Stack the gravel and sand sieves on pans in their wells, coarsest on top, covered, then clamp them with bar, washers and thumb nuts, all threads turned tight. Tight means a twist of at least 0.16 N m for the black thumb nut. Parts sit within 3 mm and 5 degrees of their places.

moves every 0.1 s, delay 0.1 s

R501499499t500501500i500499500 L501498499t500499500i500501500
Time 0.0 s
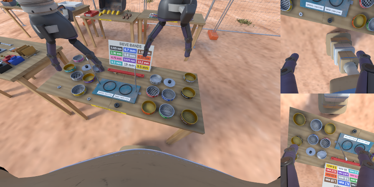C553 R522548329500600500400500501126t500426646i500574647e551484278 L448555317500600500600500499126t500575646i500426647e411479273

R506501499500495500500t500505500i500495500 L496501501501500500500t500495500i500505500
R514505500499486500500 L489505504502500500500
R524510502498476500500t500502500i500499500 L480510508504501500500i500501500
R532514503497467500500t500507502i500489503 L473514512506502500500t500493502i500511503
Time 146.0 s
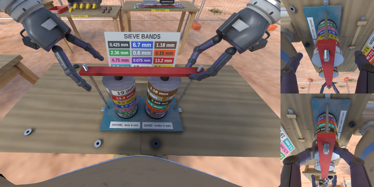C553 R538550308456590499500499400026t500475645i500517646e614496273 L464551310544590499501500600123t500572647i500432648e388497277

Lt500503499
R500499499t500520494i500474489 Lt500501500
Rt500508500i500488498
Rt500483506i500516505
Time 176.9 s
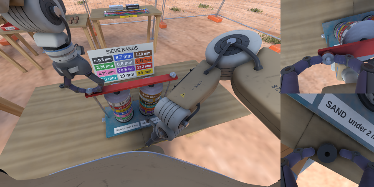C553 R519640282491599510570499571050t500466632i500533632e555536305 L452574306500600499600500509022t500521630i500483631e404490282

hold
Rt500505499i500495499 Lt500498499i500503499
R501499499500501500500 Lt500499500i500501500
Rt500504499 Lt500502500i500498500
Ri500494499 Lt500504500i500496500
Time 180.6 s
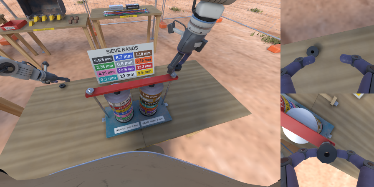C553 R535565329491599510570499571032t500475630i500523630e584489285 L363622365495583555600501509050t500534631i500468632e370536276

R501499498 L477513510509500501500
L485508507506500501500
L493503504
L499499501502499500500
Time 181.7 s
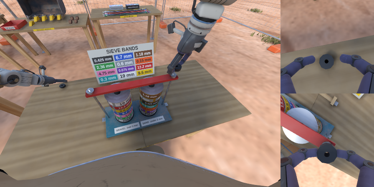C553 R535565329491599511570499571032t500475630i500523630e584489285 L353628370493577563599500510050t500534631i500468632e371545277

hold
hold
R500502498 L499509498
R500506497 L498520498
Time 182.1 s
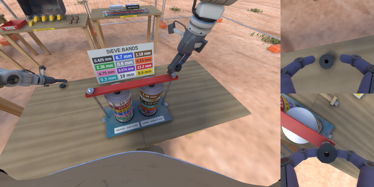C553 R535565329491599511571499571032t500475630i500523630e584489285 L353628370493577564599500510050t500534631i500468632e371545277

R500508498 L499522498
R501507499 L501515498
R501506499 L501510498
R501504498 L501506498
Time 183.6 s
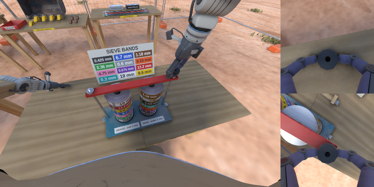C553 R535570328491599511570499571035t500474630i500526630e585492287 L352640370494577563600500509041t500530630i500472631e375553280

Rt500493502i500509502 Lt500493500i500505500
Ri500506501 Lt500500499i500502500
Ri500502500 Lt500500498i500506497
Lt500496497i500511495
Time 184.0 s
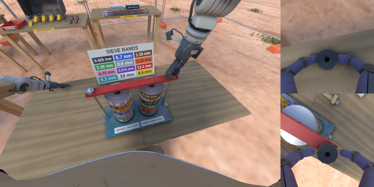C553 R535570328491599511570499571051t500466632i500533632e585492287 L352639370494577563600500509036t500527630i500475631e375553280

Lt500492497i500513494
Li500511496
R501497499 L502496498t500491497i500511496
R502489499 L503491498
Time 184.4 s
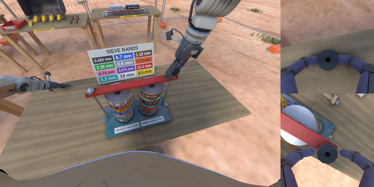C553 R535570328491599511570499571051t500466632i500533632e585492287 L352639370494577563600500509032t500526630i500477630e375553280

R504481499499499500500 L505484498
R511474500498497499500 L513476497500501500500i500512496
R521470502498495497500e491483485 L521470495500502500500
R535472504496493495500e490482484 L532466494500503500500
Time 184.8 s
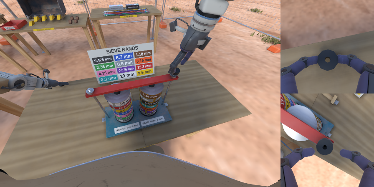C553 R538562329492599508568499573051t500466632i500533632e585489284 L356633369495577564600500508032t500526630i500477630e373548278

R544479505495492494500e490488490 L540465492500503500500
R545490506496494495500e495496497 L545466492500503500500
R540500505497496496500e499499498 L547467492500504500500
R529506503498498497500e500501500 L547468491499504500500
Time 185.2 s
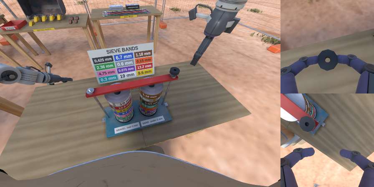C553 R555556332498600502561499579051t500466632i500533632e582483279 L372619367497577564600501504032t500526630i500477630e368539272

R519507502499499498500e500502502 L548468490499504500500
R509505501e499502503 L547468489499503499500
Re499502504 L546469489500503499500
L547468488500504500500
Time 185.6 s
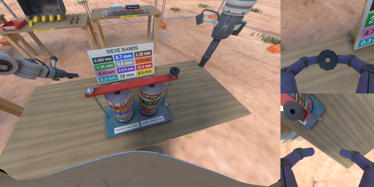C553 R562558333501600500560500580051t500466632i500533632e583482278 L392606363500577564600500499032t500526630i500477630e367533271

R501499498 L548469488499504500500
L547470487499503500500
R501499499 L548470487499503500500e517478517
L548470486499503500500e521476519
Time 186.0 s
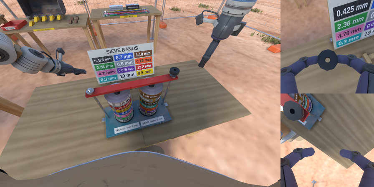C553 R562559333501600500560499580051t500466632i500533632e583482278 L411594358503577564600501494032t500526630i500477630e371526275

L548471485499503500500e524477520
L548472485500503500500e527475519
L548472484
L548471483499502500500
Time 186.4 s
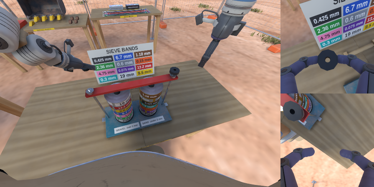C553 R562558333501600500560499580051t500466632i500533632e583482278 L431583352506577564599501490032t500526630i500477630e380515282

L547471483499503500500
L547472483
L547474482500502499500e539474508
L549477481500503499500e544469501
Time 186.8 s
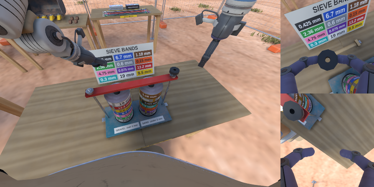C553 R562558333501600500560499580051t500466632i500533632e582482278 L451571345508577563599501487032t500526630i500477630e395503287

L548480481500503500500e544473499
L542487482e541483502
L537493484499502500500e535492504
L528498488e527497504
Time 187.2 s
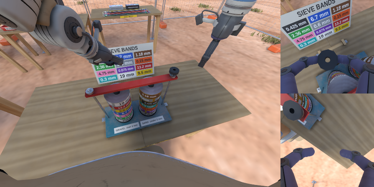C553 R562559333501600501560499580051t500466632i500533632e582482278 L470565338510577563599501484032t500526630i500477630e412491287

L519500492
L509500495
hold
hold
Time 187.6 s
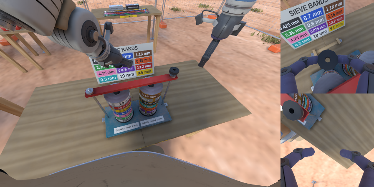C553 R562559333501600500560499580051t500466632i500533632e582482278 L477565336511577563598501483032t500526630i500477630e421489287

hold
hold
hold
R499498499
L499499499
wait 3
B498500505
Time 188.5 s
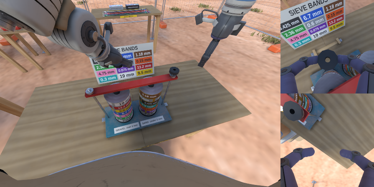C553 R561558333501600500560499580051t500466632i500533632e582482278 L477565336511577563598500482032t500526630i500477630e421489287

B492499518
B485497535
L499497496501501500500 B478496551
B475496560
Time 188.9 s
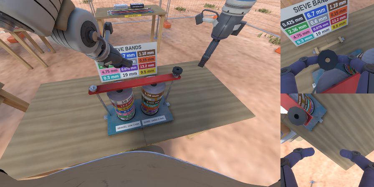C553 R561559332501600500560499580051t500466632i500533632e582482276 L477565335511577562598500483032t500526630i500477630e421489286

B474495562
B476495557
B480497547
B488499528
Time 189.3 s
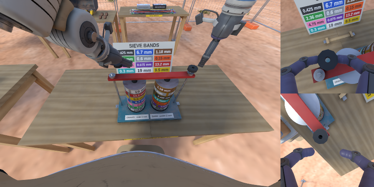C553 R561558333501600500560499580051t500466632i500533632e582482278 L477565336511577563598500482032t500526630i500477630e421489288

hold
hold
hold
hold
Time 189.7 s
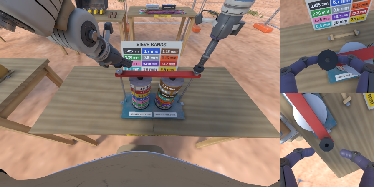C553 R561558333501600500560499580051t500466632i500533632e582482278 L477565336511577563598500482032t500526630i500477630e421489288

hold
hold
hold
hold
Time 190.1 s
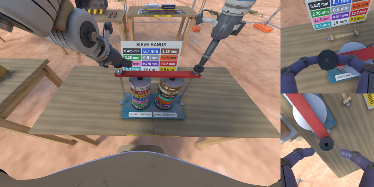C553 R561558333501600501560499580051t500466632i500533632e582482278 L477565336511577563598501482032t500526630i500477630e421489288

L499501498
L498503496
L498504496
L499503498
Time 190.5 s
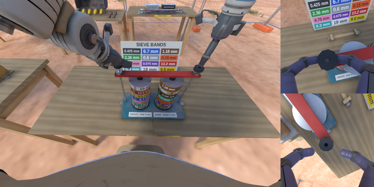C553 R561558333501600500560499580051t500466632i500533632e582482278 L477566335511577563598501482032t500526630i500477630e421489288

hold
hold
hold
L499501498
L499504498
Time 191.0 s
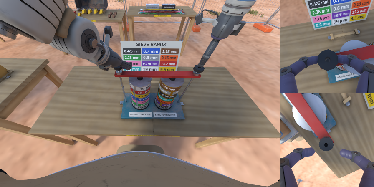C553 R561558333501600500560499580051t500466632i500533632e582482278 L477567335511577563598501482032t500526630i500477630e421490288

L499505499
L499503499
hold
hold
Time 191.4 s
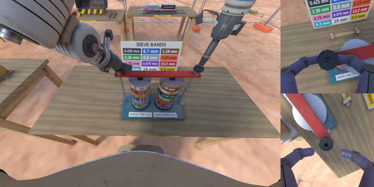C553 R561558333501600500560499580051t500466632i500533632e582482278 L476569335511577563598500482032t500526630i500477630e421491289

L499500499t500494498i500509497
Lt500498499i500503499
Lt500501500i500499500
Lt500503500i500497500
Lt500505501i500495500
L499497499t500508503i500490502
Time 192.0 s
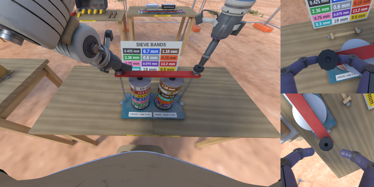C553 R561558333501600500560499580051t500466632i500533632e582482278 L476570335511577563598501482037t500528630i500475630e421491289

L499491498499496500500i500492502e507493494
L499484497497491500500t500502500i500495501e515485487
L499482495495485501500t500499499i500499500e521483485
L498483495493481501500e526484485
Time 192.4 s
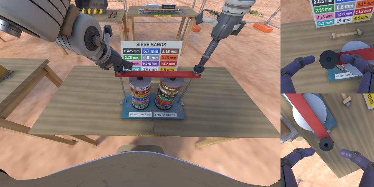C553 R561558333501600500560499580051t500466632i500533632e582482278 L476566334506579561600500490051t500535632i500467632e424487286

L496486494492477500500e528489487
L495489493491474499500e529492488
L494492493491473498500e527497493
L494494493492472497500e525500496
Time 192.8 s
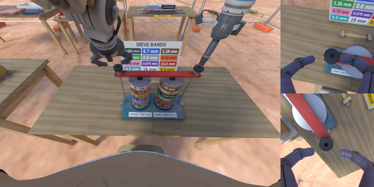C553 R561558333501600500560499580051t500466632i500533632e582482278 L474561332487586550597501525050t500533631i500467632e434481279

L494496493492472497500e523502498
L494497494492473496500e519505501
L494498494493472495500e517505501
L493499494494471495500e514507504
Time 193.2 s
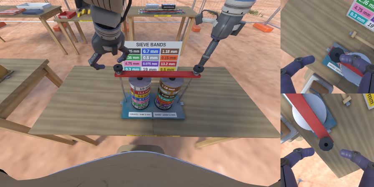C553 R561558333501600500560499580051t500466632i500533632e582482278 L471560329475592531579501561050t500533631i500467632e443481277

L494498495495470494500e512507505
L495498495495468494500e509508507
L495498495496466493500e506508508
L496498496497464493500e502508509
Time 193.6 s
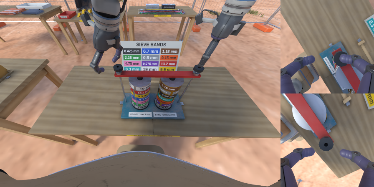C553 R561558333501600501560499580051t500466632i500533632e582482278 L469560327474596512543501590050t500533631i500467632e448483277

L496497497498461492500e499506508
L497497498499459493500e495506509
L498497498501456493500e491506510
L500497499502454494500e488505510
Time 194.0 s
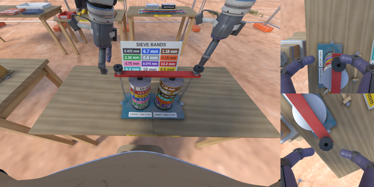C553 R561558333501600501560499580051t500466632i500533632e582482278 L468560325483598497486501599050t500533631i500467632e447484280

L501497500502453495500e488505509
L502496502503450496500
L503496503503449497500e489505508
L504495503503449498500e491502505
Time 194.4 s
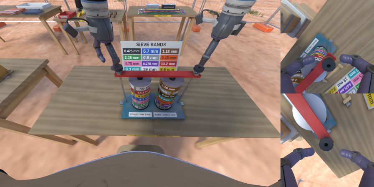C553 R561558333501600501560499580051t500466632i500533632e582482278 L470559326494600492425501567050t500533631i500467632e442485283

L504495504503448499500e493502505
L505495504503448499500e495504506
L506495504502447500500e497504504
L506495505502447500500e500504504
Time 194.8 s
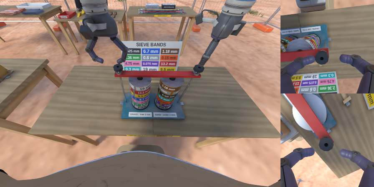C553 R561558333501600500560499580051t500466632i500533632e582482278 L472557328501600494400501497050t500533631i500467632e439485284

L505495505502448501500e502503503
L505496504502448501500e503503503
L506497503502447502500e506504503
L506500503502449502500e508505503
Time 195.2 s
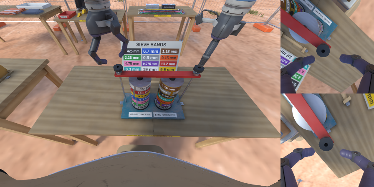C553 R561558333501600501560499580051t500466632i500533632e582482278 L475556331502600499430501428050t500533631i500467632e440486284

L505503503502454502500e509507505
L504504503501461501500e509510507
L503504501500470501500e507508506
L502503500500479501500e506506504
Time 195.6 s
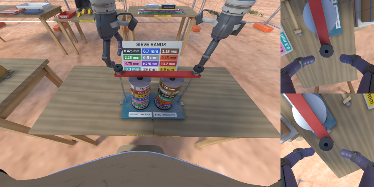C553 R561558333501600500560499580051t500466632i500533632e582482278 L477558332500600501486501401050t500533631i500467632e443487285

L500501500501489500500
hold
L499498499500500500500
hold
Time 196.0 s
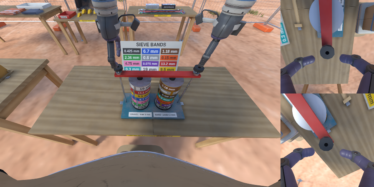C553 R561558333501600500560499580051t500466632i500533632e582482277 L477559333499600501500501400050t500533631i500467632e444488285

hold
R499510497 L497511498
R499521495 L495522497
R499522497 L495522498
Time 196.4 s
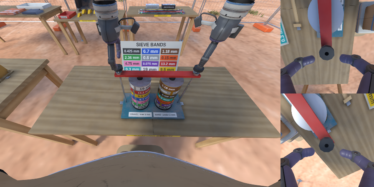C553 R561562332501600500560499580051t500466632i500533632e583483278 L477562333499600501500501400050t500533631i500467632e443489286

R499517498 L498516499
R500511498 L499511499
R500507498 L499507498
L499503498
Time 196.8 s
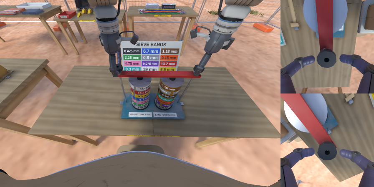C553 R561569332501600500560499580051t500466632i500533632e587486280 L476569332499600501500501400050t500533631i500467632e439492290

R499500499
hold
hold
R499498499500501500500t500506498i500494499 L499498499500501500500t500495499i500505499
R499498499500503500500 L499498499500503500500
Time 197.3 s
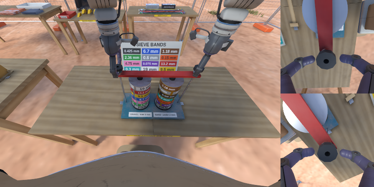C553 R561570332501600500560499580051t500466632i500533632e587486281 L476570332499600501499501400050t500533631i500467632e438492290

R499498499500506500500 L499499498500506500500
R499499499500511500500t500505500i500494500 L499499498500511500500t500497499i500506499
R499499499500522500500t500507500i500495500 L499499499500522500500t500493500i500501500
R500498498500533500500t500504500i500499500 L500499499500533500500t500494500e502496496
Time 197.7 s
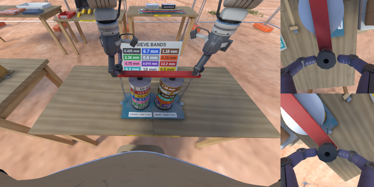C553 R561570332500600500570500571037t500473630i500527631e587487281 L476570332499600501486501401039t500528630i500472631e438492290

R500498498500543500500t500503499i500496498 L500499498500542499500
R500499499500551499500t500505497i500491496 L499498499500550499500t500502499i500504498
R499499500500555499500t500508496i500488494 L499499499500553500500t500499498i500509497
R499499500500555500500i500490495 L499499499500554500500t500495497i500514495
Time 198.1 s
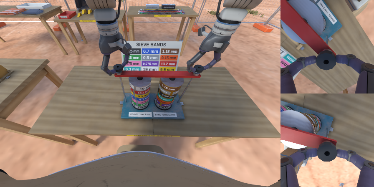C553 R561570332501600500599499514033t500475630i500524630e589489284 L476570333500600501430501429036t500525630i500472631e438489288

R500498500500556500500t500508497i500489496e500505505 L499498498500555499500i500513495
R500498499500555500500 L499498498500553499500t500493497i500513495
R500498499500555499500e498502502 L499498498500554500500e501501501
R501499499500555500500e497500501 L499498498500554500500
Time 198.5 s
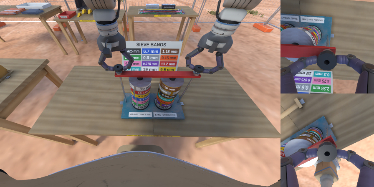C553 R561570332500600499579500438032t500475630i500524630e590491285 L476570333501600501400501500033t500524629i500474630e439487285

R501498499500556499500 L499498498500554499500e500504504
R501498499500556499500e500504503 L500498498500554499500e500506506
R502499499500555500500e501503503 L500498498500554500500
R502499498500555500500e500501501 L500498498501554500500e503503503
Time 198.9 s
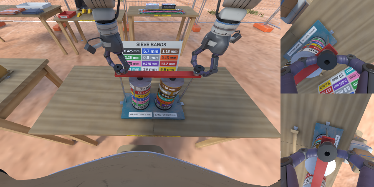C553 R561570332500600499510499401032t500476630i500524630e590491285 L476570332502600499430502571033t500524629i500475630e439487285

R502499498500555500500 L500498498501554500500e502505505
R501499497500554500500e500504503 L500498498500553500500e502506505
R502499497500554500500 L500498498500553500500
R501498496500554500500e500503502 L500498497500553499500e503504504
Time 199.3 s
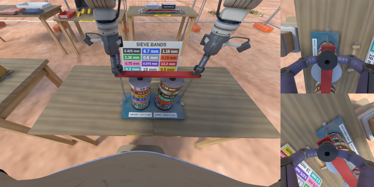C553 R561570332499600500436499423032t500476630i500524630e591491284 L476570332501600499501501600033t500525629i500476630e440487285

R501498496500556500500e500503503 L500498497500554500500
R501499496500555500500e499502502 L500498497500554500500e504505504
R500499496500554500500e499502503 L501498497500553500500e504506505
R500498496500556500500e498502503 L500498497500555499500e503505505
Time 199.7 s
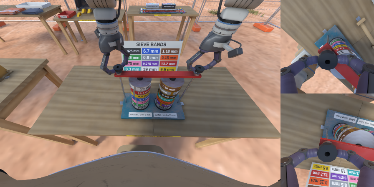C553 R561570332499600501400499493032t500476630i500524630e591491284 L476570332500600499572501570033t500525629i500476630e441487284

R499498496500555500500e499504504 L500498496500554500500e503504504
R499499496500554500500e499503504 L500498496500554500500e503504504
R499499496500553500500e499503504 L500498497500553500500e503504504
R498498496500555500500e498503503 L499498496500554500500
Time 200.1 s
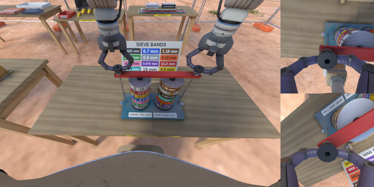C553 R561570332500600501426500567032t500476630i500524630e591491284 L476570332499600499600501498033t500525629i500476630e441487284

R498498496500555500500e497504504 L499499496500554500500e502503502
R497498497500553500500e497503504 L499498497500552499500
R497499497500547500500 L499498497500547499500
R497499497500536500500 L498498497500536500500
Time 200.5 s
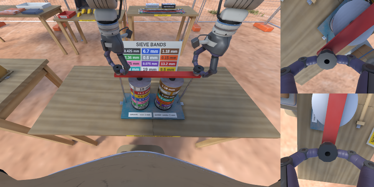C553 R561570331500600500496500600032t500476630i500525630e590491284 L476570332499600500570501429033t500524629i500475630e441486284

R497498498500521500500 L498499497500521500500
hold
L498498497
R497499498500500500500
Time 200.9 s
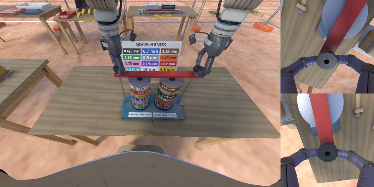C553 R561570332500600500522500598032t500476630i500525630e591493285 L476570332499600501549501413033t500524629i500475630e441485282

hold
hold
R497498498500497500500t500505498i500491497 L498498497500498500500t500495498i500510496
R497498498500494500500t500502499i500497499 L498498497500495500500t500498499i500503499
